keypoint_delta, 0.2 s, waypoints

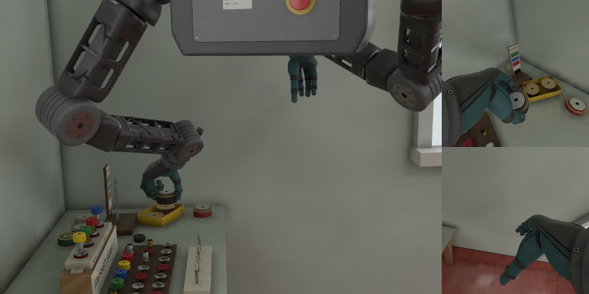R 201 224 1631, 0 100 0, 33 0 94, 96, tips 15 -12 123, 21 106 124, 4 106 125, -13 107 122. L -159 474 1587, 15 92 38, 94 -1 -35, 49, tips 15 -14 125, 24 -78 125, 6 -78 125, -11 -43 56. Base. Camera 591, -1 21 98, 100 3 0

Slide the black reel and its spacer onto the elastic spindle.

R500500500 L459472516485500505513500495t501488498i499506499m500506498r500500500 B500500500
